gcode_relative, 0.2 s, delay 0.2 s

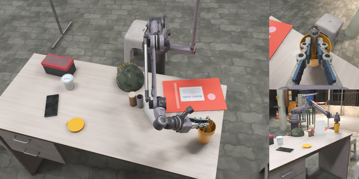R 500 353 153, -50 74 -45, 82 57 2, 12. Camera 1238 332 1228, -61 -25 -76, -29 95 -7

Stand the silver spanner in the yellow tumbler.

G91 G1 X0.1 Y-0.2 Z-0.8 A0.0 B0.0 C0.0 S25.0
